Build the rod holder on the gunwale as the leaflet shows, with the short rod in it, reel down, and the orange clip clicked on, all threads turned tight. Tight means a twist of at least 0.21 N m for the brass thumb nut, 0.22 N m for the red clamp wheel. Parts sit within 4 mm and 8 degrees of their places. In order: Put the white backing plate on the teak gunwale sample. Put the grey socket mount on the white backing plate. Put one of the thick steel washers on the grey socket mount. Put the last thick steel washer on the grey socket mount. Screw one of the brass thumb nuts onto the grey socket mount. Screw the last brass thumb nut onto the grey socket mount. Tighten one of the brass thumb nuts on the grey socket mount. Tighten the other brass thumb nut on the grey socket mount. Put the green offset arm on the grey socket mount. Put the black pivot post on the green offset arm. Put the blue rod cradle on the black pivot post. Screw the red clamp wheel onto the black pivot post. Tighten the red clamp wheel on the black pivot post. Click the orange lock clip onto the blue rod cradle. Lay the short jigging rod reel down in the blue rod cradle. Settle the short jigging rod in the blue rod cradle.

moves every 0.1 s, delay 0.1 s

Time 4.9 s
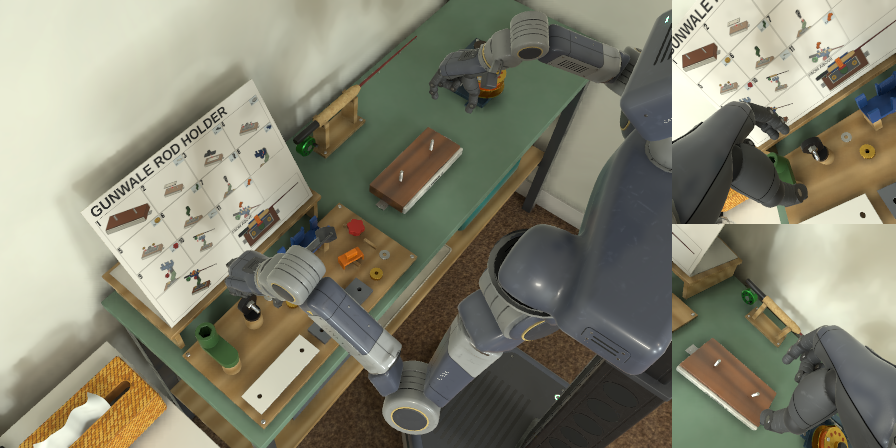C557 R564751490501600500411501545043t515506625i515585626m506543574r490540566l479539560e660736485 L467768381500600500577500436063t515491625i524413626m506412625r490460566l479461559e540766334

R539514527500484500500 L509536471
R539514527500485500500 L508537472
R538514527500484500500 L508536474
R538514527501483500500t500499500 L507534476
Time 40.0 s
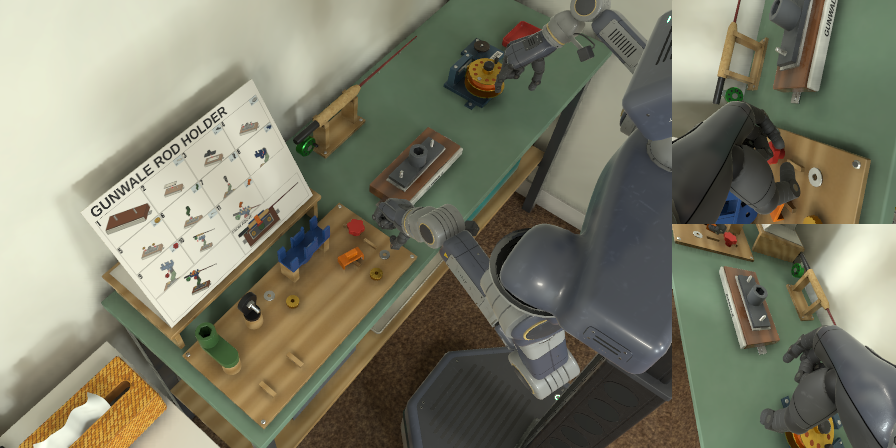C557 R604771519500600500400500492042t515508625i515586626m506543575r490540566l479539560e678739469 L529802438463593496516502401012t517473607i517434607m506457574r490459566l478461559e589768349

Lt500501499
hold
L500493498
L500484498
L501491494
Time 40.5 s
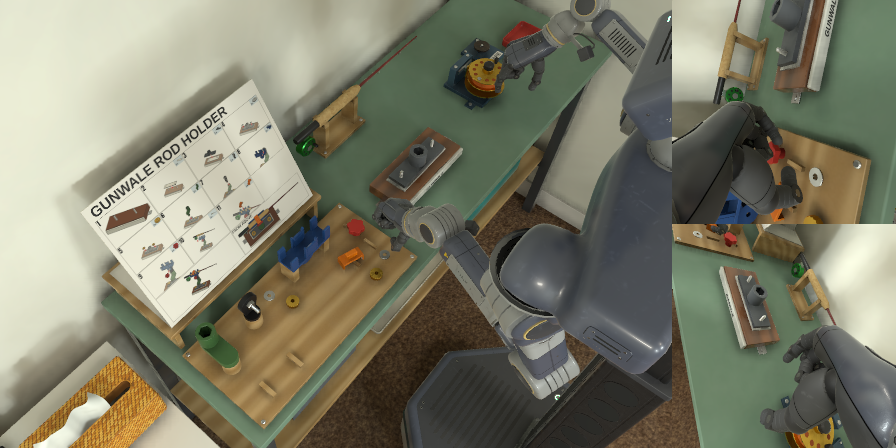C557 R604771519500600500400500492042t515508625i515586626m506543575r490540566l479539560e678739469 L529801438463593496516502401016t517475606i517431608m506457574r490459566l478461559e589768349

L502508487501499501500
L503518485
L502519487
L501513492
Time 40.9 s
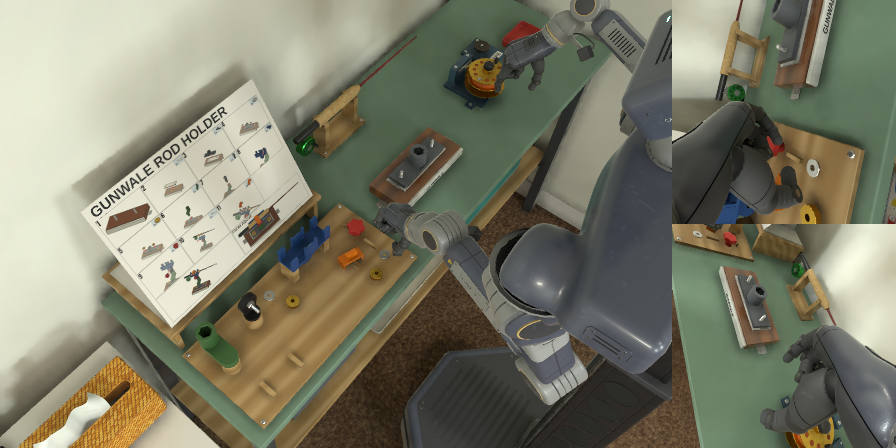C557 R604771519500600500400500492042t515508625i515586626m506543575r490540566l479539560e678739469 L529803434463593496517503402016t517475606i517431608m506457574r490459566l478461559e593767346

L500505497
hold
hold
L499500498
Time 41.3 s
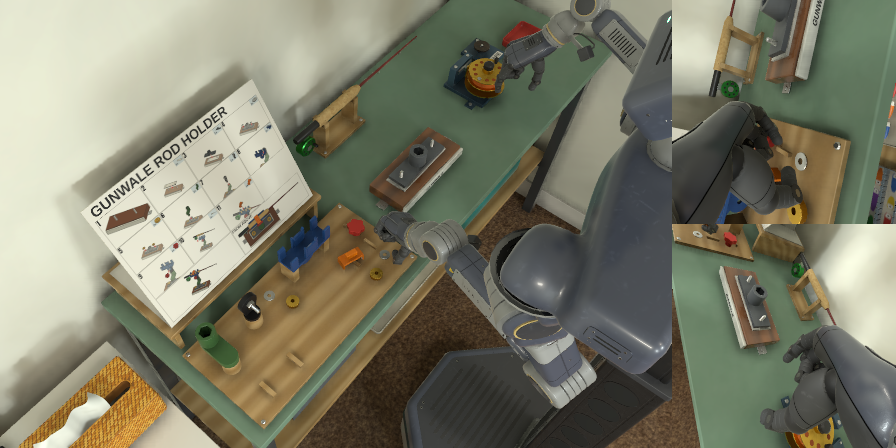C557 R604771519500600500400500492042t515508625i515586626m506543575r490540566l479539560e678739469 L529806432463593496517503402016t517475606i517431608m506457574r490459566l478461559e594766345

L495505498
L490511499
L490515499
L493518498
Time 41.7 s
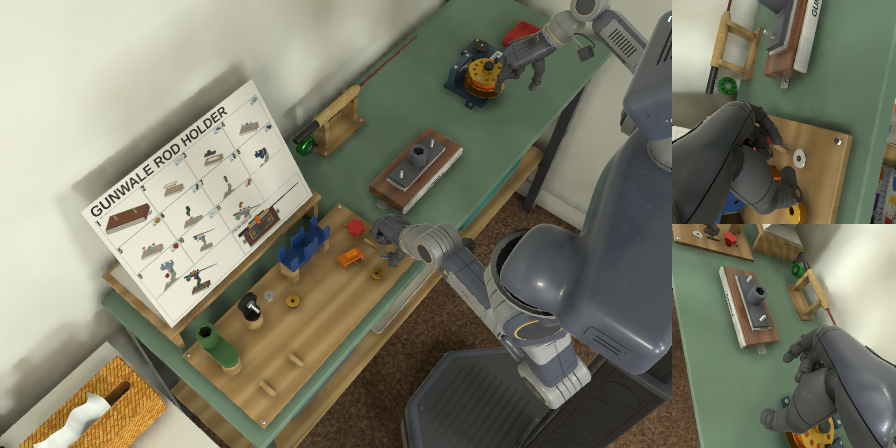C557 R604771519500600500400500492042t515508625i515586626m506543575r490540566l479539560e678739469 L526811432463593496517503402016t517475606i517431608m506457574r490459566l478461559e592767345

L497516498500500500500
L500511499
L501505499
hold
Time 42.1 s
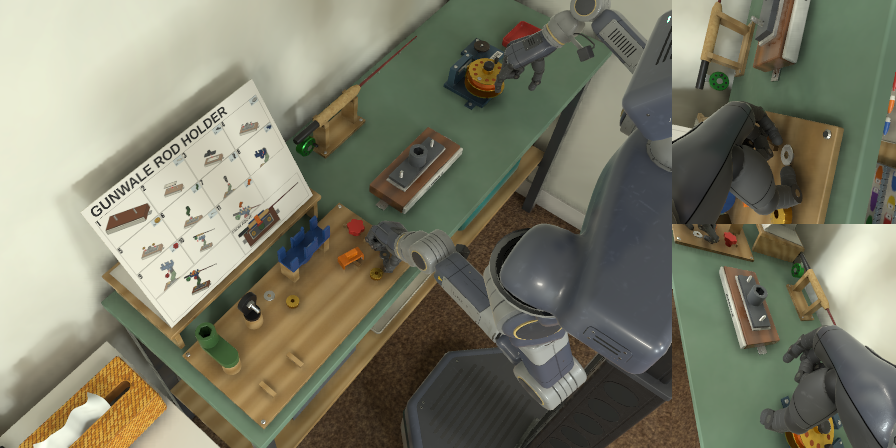C557 R604771519500600500400500492042t515508625i515586626m506543575r490540566l479539560e678739469 L525815432462593496517503402016t517475606i517431607m506457574r490459566l478461559e591767345

hold
Lt500496501i500504501
hold
Li501505500
Lt501497500i501505500
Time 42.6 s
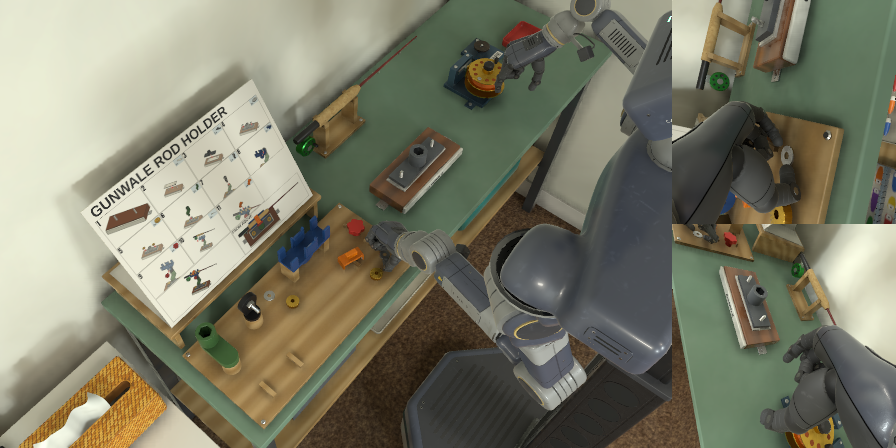C557 R604771519500600500400500492042t515508625i515586626m506543575r490540566l479539560e678739469 L525815432463593496517503402012t516472606i517434608m506457574r490459566l478461559e591767345

Li501505500
Li500505500
Lt501498500i500504500
L500503498t501501500i500501500
Lt501498499i500503499m500500497r500500498l501499498
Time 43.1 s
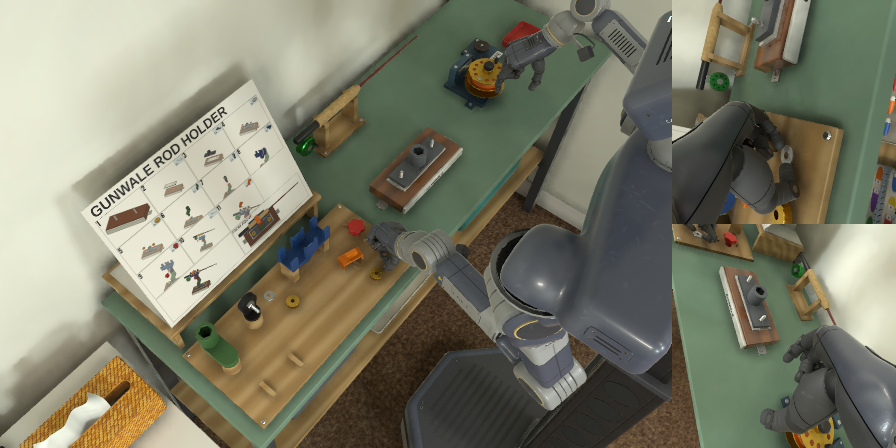C557 R604771519500600500400500492042t515508625i515586626m506543575r490540566l479539560e678739469 L525815432463593496517503402009t517471606i518437607m506457574r490459566l478461559e591767345

Lr500500497
Lt501497499i501504499m500500497l501500497
Lm500500497r500500497l500500498
hold
Lm500500497r500500497l500500498
hold
L500500499500500500500m500500497r500500497l500499498
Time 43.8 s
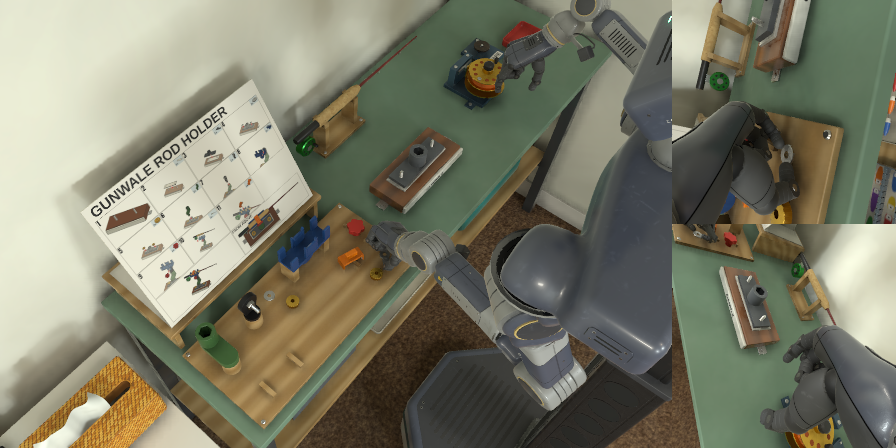C557 R604771519500600500400500492042t515508625i515586626m506543575r490540566l479539560e678739469 L525815432463593496517503402008t517470606i518437607m507456568r490459561l479460555e591767345

hold
hold
Lm500499498r499499499l500499498
L500500499
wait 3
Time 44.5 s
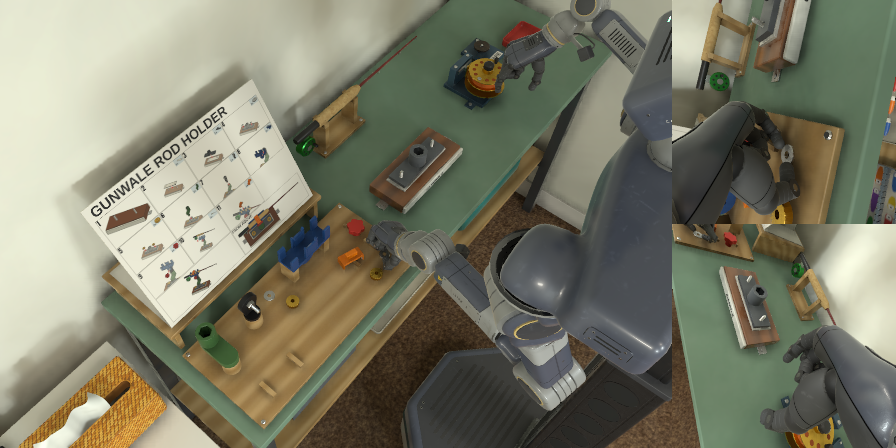C557 R604771519500600500400500492042t515508625i515586626m506543575r490540566l479539560e678739469 L525815432463593496517503402009t517470606i518437608m507455564r490458558l478459552e590768345

Lr500499499
Lt500499499i500502499
Lt500501500i500499500r500501500
Lt500502500i500498500r500501501
Lt500504500i500497500
Lt500505501i500495500
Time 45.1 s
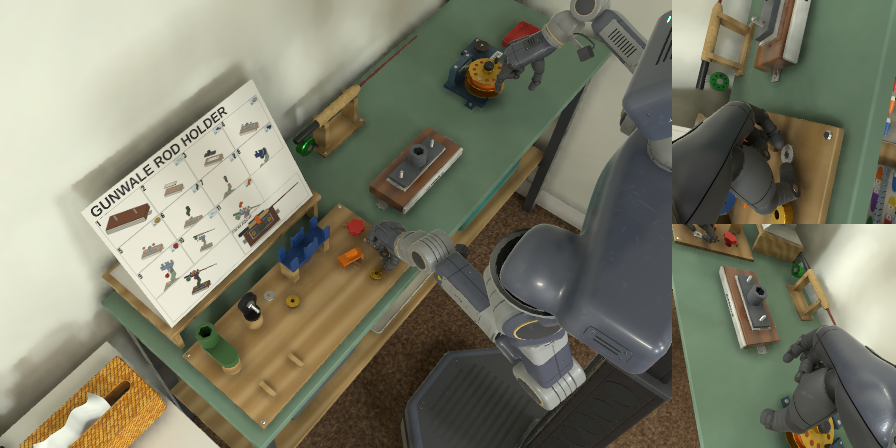C557 R604771519500600500400500492042t515508625i515586626m506543575r490540566l479539560e678739469 L525815432463593496517503402011t517472606i518436607m507455564r490459558l478459552e591768345

hold
Lt499503500i499497500
hold
L501501498t500502500
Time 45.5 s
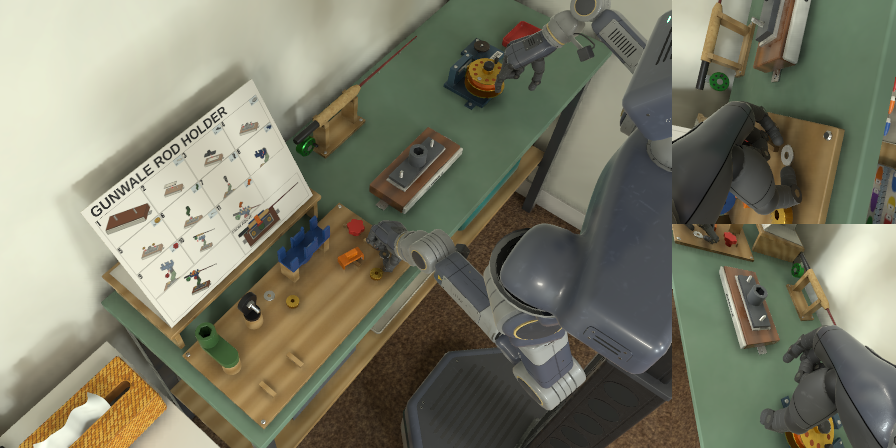C557 R604771519500600500400500492042t515508625i515586626m506543575r490540566l479539560e678739469 L525815432463593496517503402017t516476606i517431607m507455564r490459558l478459552e591768345

L502502498
hold
L502502499i501500501
hold
hold
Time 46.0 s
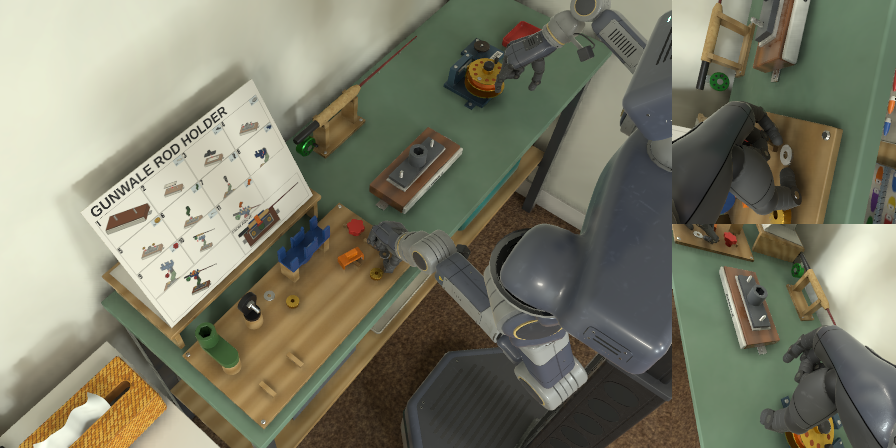C557 R604771519500600500400500492042t515508625i515586626m506543575r490540566l479539560e678739469 L525815432462593496517503402018t516476606i518431607m507455564r490459558l478459552e591767345

Lt501496501i500505501m500501510r500501508l501502508
hold
L501503498i500505500
Lt501497500i500505500
Li501505500
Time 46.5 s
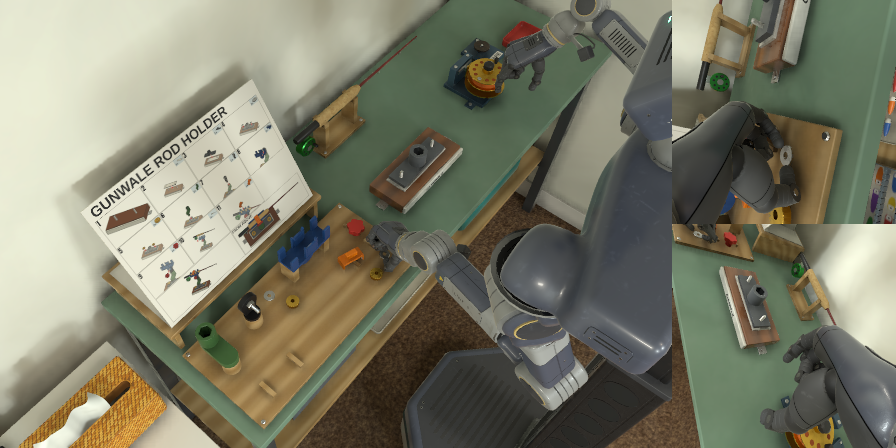C557 R604771519500600500400500492042t515508625i515586626m506543575r490540566l479539560e678739469 L526815432462593496517503402011t516473606i518436608m507457574r490460566l479461560e591767345

Lt501497500i500505500
Lt501496500i500505500
Lt501499499i500501499m500500499l500500499
Lt501497498i500503498m500500497r500500497l500500497
Li501504498
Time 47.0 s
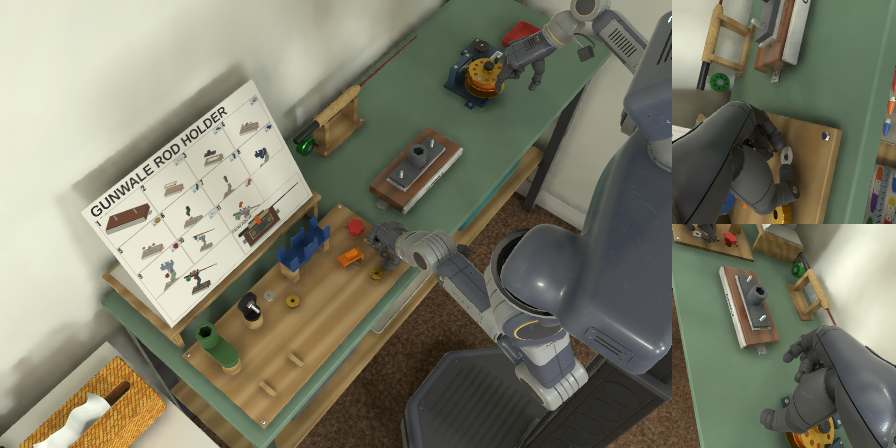C557 R604771519500600500400500492042t515508625i515586626m506543575r490540566l479539560e678739469 L526815432462593497517503402009t516471606i518438608m507456574r490460566l479461559e591767345

Lt502497499i501505499m500500497r500500497
Lt501497499m500500497r500500497l501499498
hold
Lm500500497r500500497l501499498
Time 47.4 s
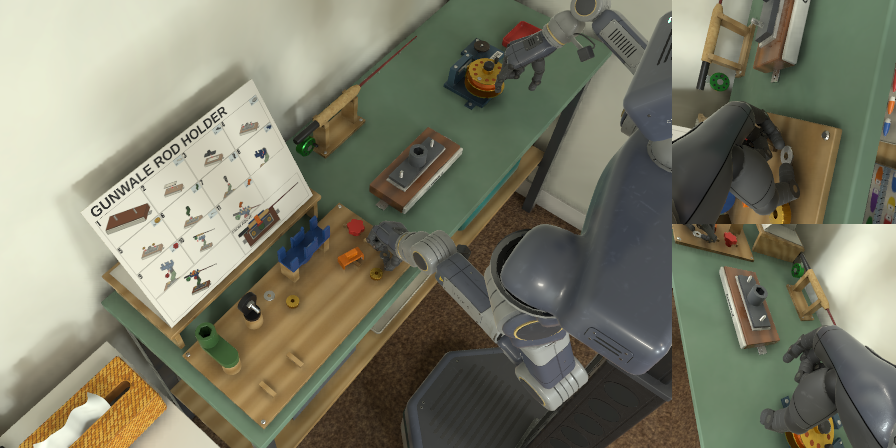C557 R604771519500600500400500492042t515508625i515586626m506543575r490540566l479539560e678739469 L526815432462593497517503402009t517471606i518437608m507456569r490460561l479460555e591767345

Lm500500497r500500497l500500498
L500502499
L500498499m500500497r500499498l500500498
L500494499
L500487500t500498499m500499499l500499499
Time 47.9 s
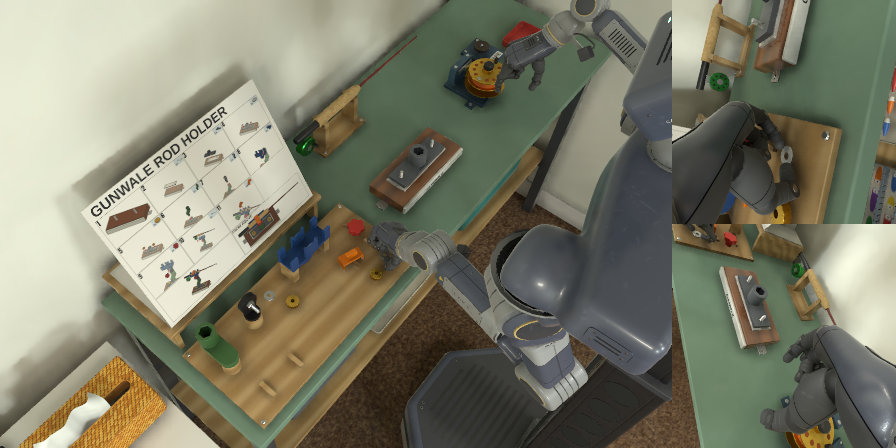C557 R604771519500600500400500492042t515508625i515586626m506543575r490540566l479539560e678739469 L526814432463593496517503402009t517470607i518437608m507456565r490459558l479460553e591767345

L502481502t500500499i501504498m500499501r500499500
L505473510500500500500m500500502r500499501l500500501
L509469519500501499500r500500502e477508509
L511477523m500500502l501501502e489503519
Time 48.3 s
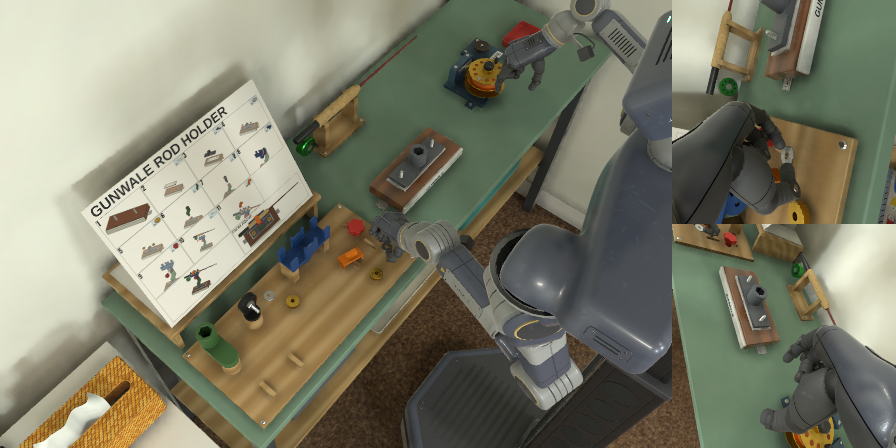C557 R604771519500600500400500492042t515508625i515586626m506543575r490540566l479539560e678739469 L527806435463593496517503401009t517471607i518438608m507456566r490459558l478459553e588768345

L512485526500501499500e509496529
L515486530501502498500
L518488537501502499500
L520490545501502499500
